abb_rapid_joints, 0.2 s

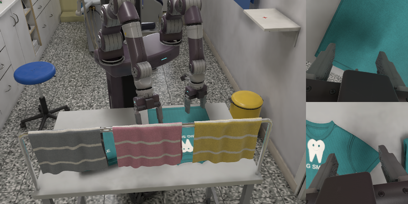R joints 9 28 17 106 -16 7 20, 517 -271 952, 38 -9 -92, -23 -97 0, 78. L joints -21 37 25 94 -1 21 14, 438 48 857, 4 -1 -100, -14 -99 0, 78. Torso joints 724. Base. Camera 1277 -783 1696, -68 47 -57, 57 82 -1
T_ROB_R: MoveAbsJ [9.3,27.7,16.9,105.6,-15.9,6.9,19.5], vmax, fine, tool0;
T_ROB_R: g_MoveTo 77.9;
T_ROB_L: MoveAbsJ [-20.7,37.3,25.2,94.2,-1.3,21.0,13.9], vmax, fine, tool0;
T_ROB_L: g_MoveTo 77.9;
Set_torso [723.6];
Set_base [0.0,0.0,0.0];

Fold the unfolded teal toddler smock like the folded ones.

T_ROB_R: MoveAbsJ [6.9,27.8,26.0,95.3,-29.7,8.1,37.8], vmax, fine, tool0;
T_ROB_R: g_MoveTo 75.9;
T_ROB_L: MoveAbsJ [-24.9,34.2,26.9,98.0,-0.2,18.1,13.5], vmax, fine, tool0;
T_ROB_L: g_MoveTo 75.9;
Set_base [-0.1,0.1,0.0];
